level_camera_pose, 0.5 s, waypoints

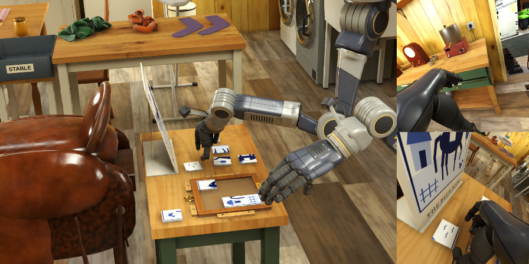R -32 888 1764, -17 98 -4, -20 0 98, 37, tips 15 11 113, 15 83 114, 6 43 74, -10 40 66, -22 40 59. L 152 696 1199, -38 92 13, 83 28 48, 96, tips 15 12 123, 21 -106 124, 4 -106 125, -13 -107 122, -28 -104 102. Base. Camera 931, -2 42 91, 100 4 0
R492722691483598496480500598037t500500500i500500500m500500500r500500500l500500500 L538674550462592513583528548096t500500500i500500500m500500500r500500500l500500500 B500500500

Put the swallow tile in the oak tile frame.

R486731690483598496480500598038i500501500m500500499l501499501 B500501500
